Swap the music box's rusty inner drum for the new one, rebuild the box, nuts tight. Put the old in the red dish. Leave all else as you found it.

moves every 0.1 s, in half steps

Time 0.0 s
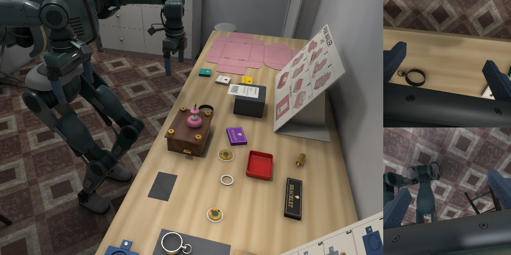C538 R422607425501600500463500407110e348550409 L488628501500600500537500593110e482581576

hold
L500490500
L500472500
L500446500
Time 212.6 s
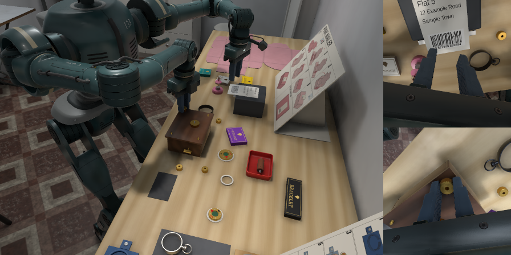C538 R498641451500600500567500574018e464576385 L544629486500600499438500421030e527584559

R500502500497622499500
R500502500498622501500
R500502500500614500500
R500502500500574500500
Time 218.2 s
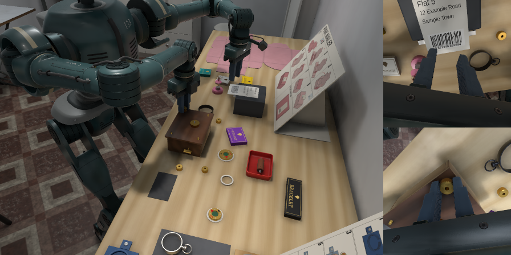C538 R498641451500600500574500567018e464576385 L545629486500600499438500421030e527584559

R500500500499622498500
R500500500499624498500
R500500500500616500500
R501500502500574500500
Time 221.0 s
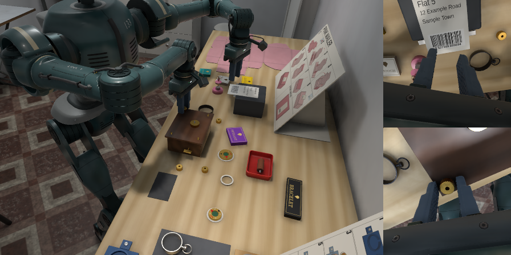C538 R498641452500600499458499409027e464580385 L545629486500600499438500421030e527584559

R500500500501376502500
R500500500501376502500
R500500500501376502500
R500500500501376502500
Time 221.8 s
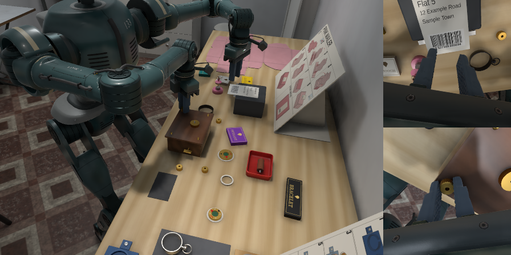C538 R498641451499600499553500415018e464581385 L545629486500600499438500421030e527584559

R500500500499622498500
R500500500499624498500
R500500500500624500500
R500500500500624500500
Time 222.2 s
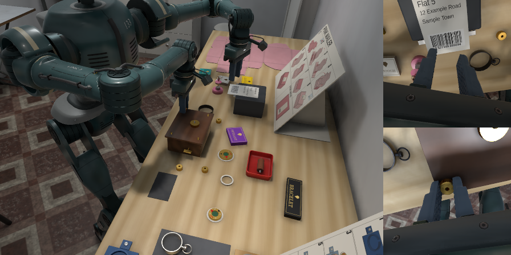C538 R498641451500600500458500409018e464580385 L545629486500600499438500421030e527584559

R500500500499624498500
R500500500499624498500
R500500500499624498500
R501500502500624500500
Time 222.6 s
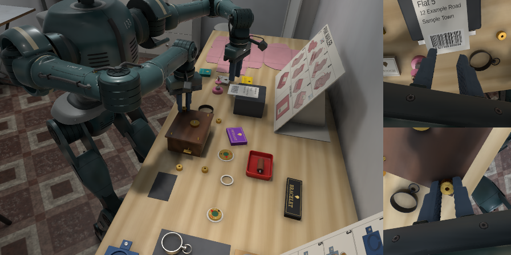C538 R498641451500600500403500475018e464580384 L545629486500600499438500421030e527584559

R501500502500622500500
R501500502499622498500
R501500502497624499500
R501500502499624498500
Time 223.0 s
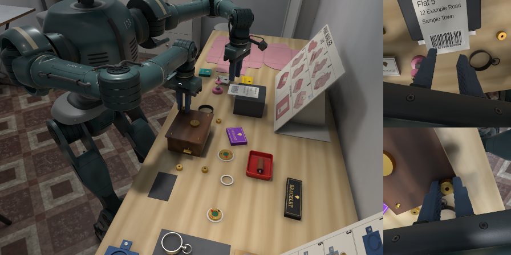C538 R498641451500600499419500559018e464579385 L544629486500600500438500421030e527584559

R501500502499624498500
R501500502499624498500
R501500502499624498500
R500500500499624498500
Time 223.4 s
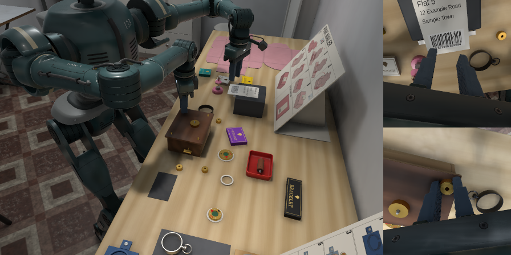C538 R498641451500600500495500600018e464578385 L545629486500600500438500421030e527584559

R502500499499624498500
R502500499499624498500
R502500499499624498500
R502500499497624499500
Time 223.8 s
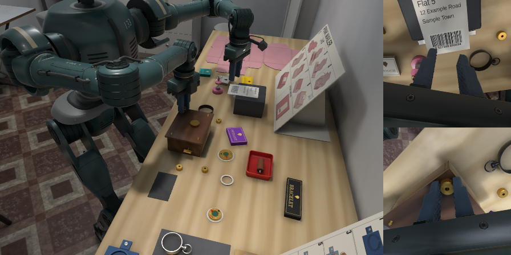C538 R498641452500600500574500567018e464576385 L544629486500600499438500421030e527584559

R500500500497624499500e500498500
R500500500497624499500
R500500500500614500500
R500500500500574500500
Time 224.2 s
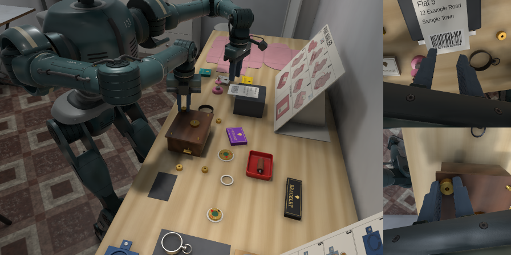C538 R498641452500600500600500491018e464576385 L545629486500600499438500421030e527583559

R500500500500530500500
hold
hold
R500500500500450500510
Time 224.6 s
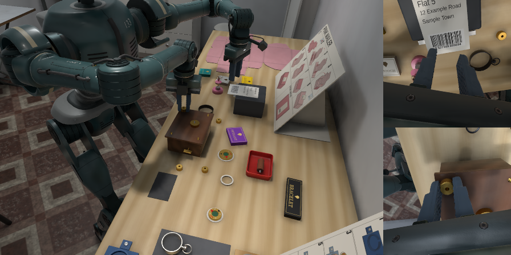C538 R498641452500600500599500488018e464575385 L545629486500600499438500421030e527583559

R500500500500402500509
R500500500501378502500
R500500500501376502500
R500500500500376500500
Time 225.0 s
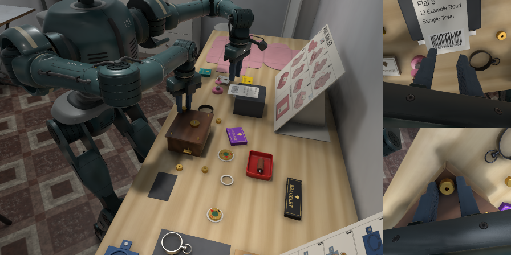C538 R498641452500600499574501567027e464577385 L545629486500600499438500421030e527583559

R500500500500376500500
R500500500501376502500
R500500500501376502500
R500500500503378501500
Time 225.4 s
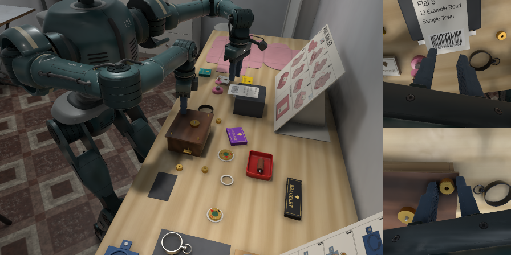C538 R498641452500600499494501600027e465578385 L545629486500600499438500421030e527583559

R500500500502378499500
R500500500500376500500
R500500500500376500500
R500500500501376502500
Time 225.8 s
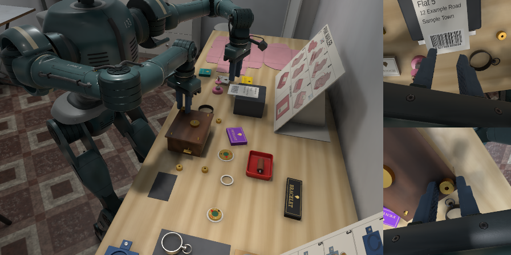C538 R498641452500600500419500559027e464579385 L545629486500600499438500421030e527583559

R500500500501376502500
R500500500500376500500
R500500500500376500500
R500500500501376502500
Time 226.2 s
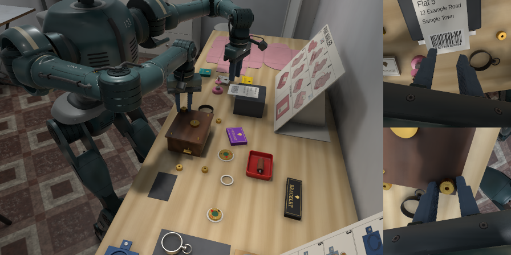C538 R498641451500600499403500474027e464580385 L545629486500600499438500421030e527583559

R500500500501378502500
R500500500501378502500
R500500500501376502500
R500500500501376502500
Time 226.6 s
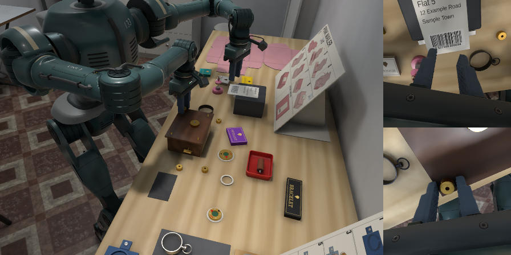C538 R498641452500600499458499409027e465580385 L545629486500600499438500421030e527583559

R500502500500376500500
R500500500500376500500
R500500500501376502500
R500500500501376502500
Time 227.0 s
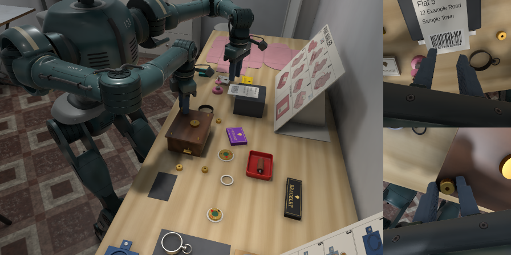C538 R498641452500600499544500410027e464581385 L545629486500600499438500421030e527583559

R500500500501392502482
R500500500500476500500
R500500500500566500500
R500500500499614498500
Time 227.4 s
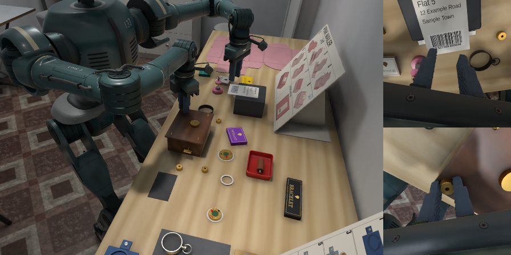C538 R498641452500600500544500410018e464581385 L545629486500600499438500421030e527583559

R500500500499622498500
R500500500499624498500
R500500500500624500500
R500500500500624500500
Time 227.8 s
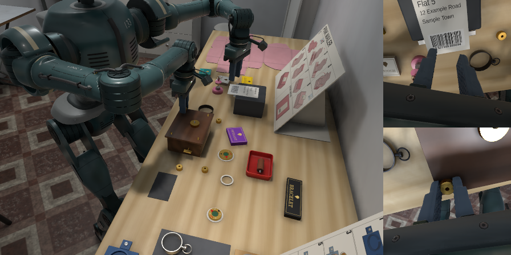C538 R498641451500600500458500409018e464580385 L545629486500600499438500421030e527583559

R500500500499624498500
R500500500499624498500
R500500500499622498500
R501500502500622500500
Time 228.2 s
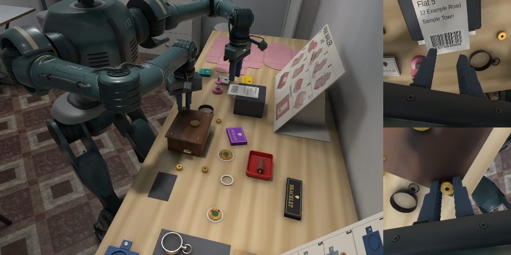C538 R498641451500600500403500474018e464580384 L545629486500600499438500421030e527583559

R501500502500624500500
R501500502497624499500
R501500502497624499500
R501500502499624498500
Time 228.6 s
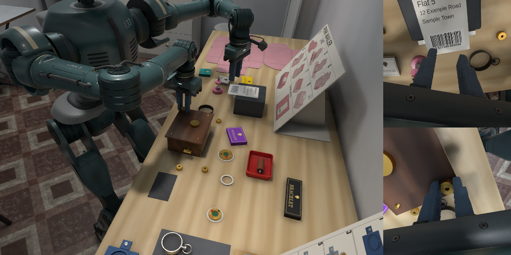C538 R498641451499600499419500559018e464579385 L545629486500600499438500421030e527583559

R501500502499624498500
R501500502499624498500
R501500502499624498500
R502500499499624498500
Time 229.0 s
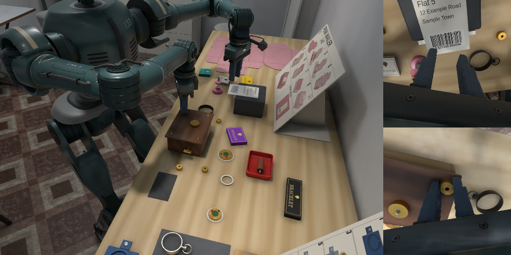C538 R498641451499600500495500600018e464578385 L545629486500600500438500421030e527583559

R502500499499624498500
R502500499497624499500
R502500499497624499500
R502500499497624499500
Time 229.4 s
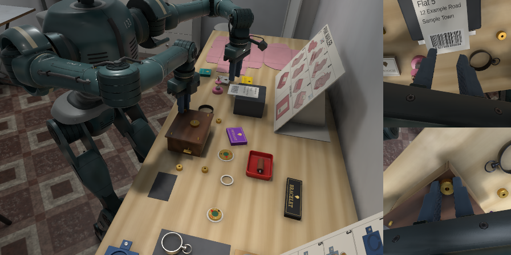C538 R498641452500600500566500575018e464577385 L544629486500600499438500421030e527583559

R502500499497624499500
R502500499497624499500
R500500500497614499500e500500500
R500500500499574498500
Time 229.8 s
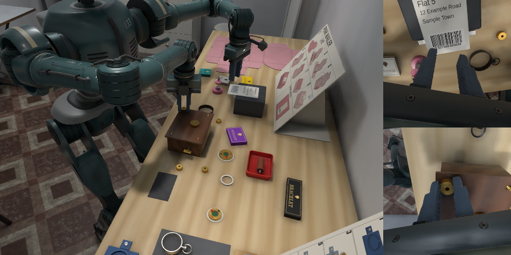C538 R498641452500600499600500491018e464576385 L545629486500600499438500421030e527583559

R500500500500530500500
hold
hold
R500500500500450500510
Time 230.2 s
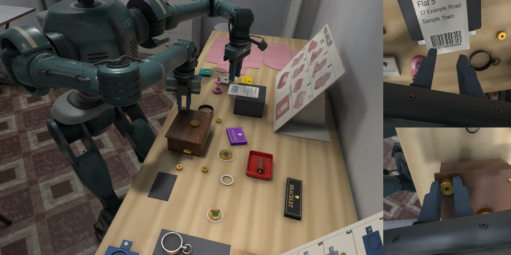C538 R498641452500600500599500488018e464576385 L545629486500600499438500421030e527583559

R500500500500402500509
R500500500501380502500
R500500500501380502500
R500500500501378502500
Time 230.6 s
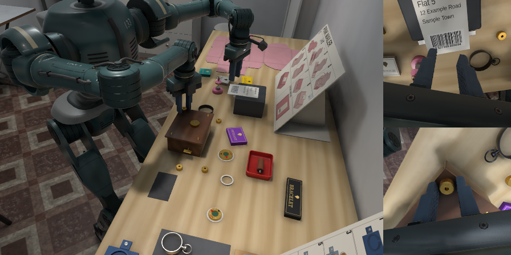C538 R498641452500600499575501566027e465577385 L545629486500600499438500421030e527583559

R500500500500378500500
R500500500502378499500
R500500500503378501500
R500500500501378502500
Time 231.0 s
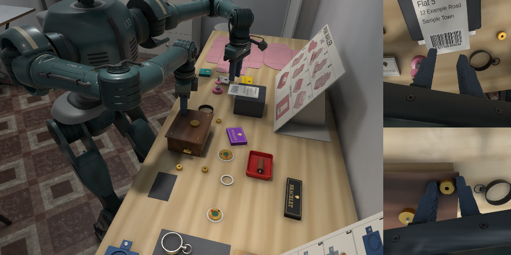C538 R498641451500600500497500600027e464579385 L545629486500600499438500421030e527583559

R500500500500378500500
R500500500500378500500
R500500500500378500500
R500500500501378502500
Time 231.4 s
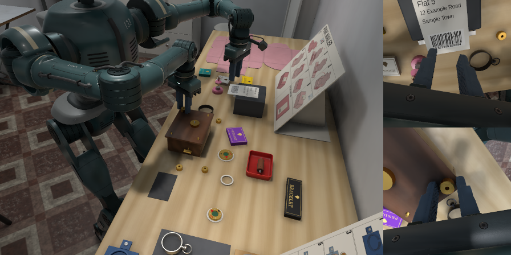C538 R498641452500600499421500562027e465579385 L545629486500600499438500421030e527583559

R500500500501378502500
R500500500503378501500
R500500500502378499500
R500500500500378500500
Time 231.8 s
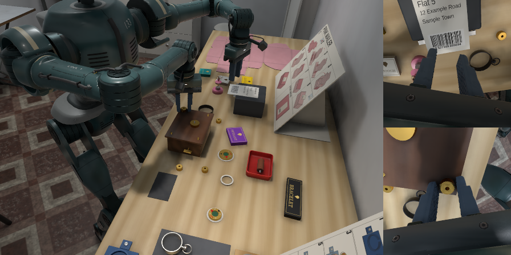C538 R498641451500600500402500479027e464580384 L545629486500600499438500421030e527583559

R500500500500378500500
R500500500501378502500
R500502500501378502500
R500502500501378502500
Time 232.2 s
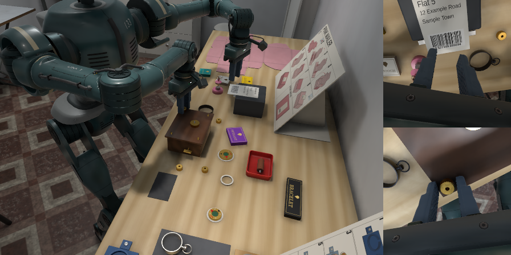C538 R498642452500600500453500412027e464581385 L545629486500600499438500421030e527583559

R500500500500386500473
R500500500500426500500
R500500500
hold
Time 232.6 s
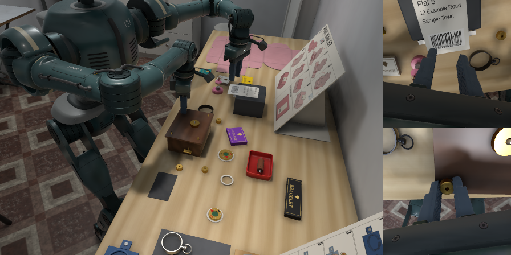C538 R498641451500600500495500400018e464581385 L545629486500600499438500421030e527583559

R500500500500500500500
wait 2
R500500500500538500500
R500500500500576500500
R500500500500594500500
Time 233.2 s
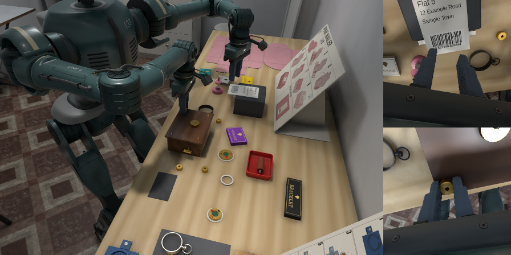C538 R498641451500600500462500408018e464581385 L545629486500600499438500421030e527583559

R500500500500596500500
R500500500499596498500
R500500500499596498500
R500500500500596500500
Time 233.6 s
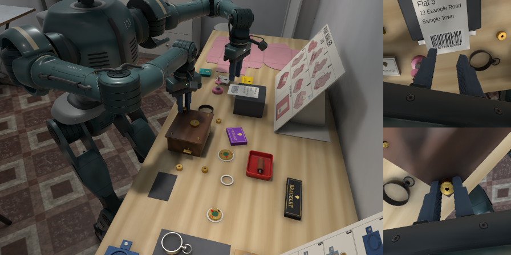C538 R498642451500600500412500453018e464580384 L545629486500600499438500421030e527583559

R500500500500596500500
R500500500498596501500
R500500500498596501500
R500500500499596498500
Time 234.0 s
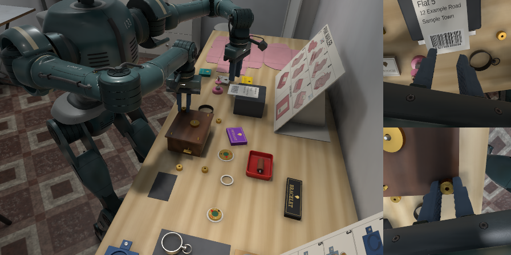C538 R498642451499600500402500520018e464580385 L545629486500600499438500421030e527583559

R500500500499590498500
R500500500499570498500
R500500500500548500500
R500500500498534501500
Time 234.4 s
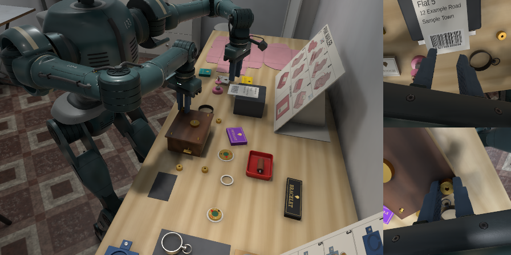C538 R498642451500600500421500562018e464579384 L545629486500600499438500421030e527583559

R500500500498530501500
R500500500500530500500
R500500500500536500500
R500500500499558498500
